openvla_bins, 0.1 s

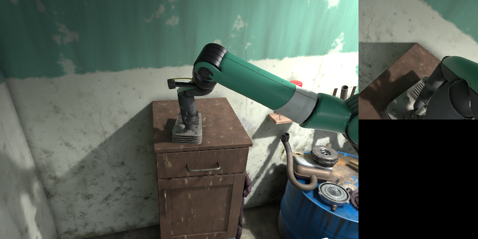R 27 8 862, 0 87 50, -24 -48 84, 1, tips 19 43 152, 24 73 154, 9 55 79. Camera 1297, 0 -86 -50

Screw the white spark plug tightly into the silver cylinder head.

127 127 127 128 143 137 0 124 114 133 126 141 133 128 128 128
